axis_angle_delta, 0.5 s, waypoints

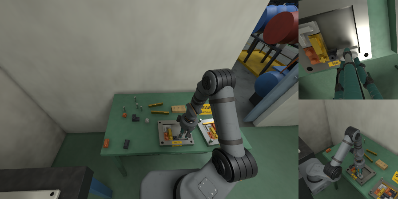R 427 -95 898, 0 -1 -100, 49 -87 0, 29. Base. Camera 21 165 1695, 70 -3 -72, -4 -100 0

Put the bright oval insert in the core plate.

position: -0.1 0.1 -1.3; rotation: -0.02 -0.04 1.00 0.5; gripper: 1.6
base: 0.0 0.0 0.0
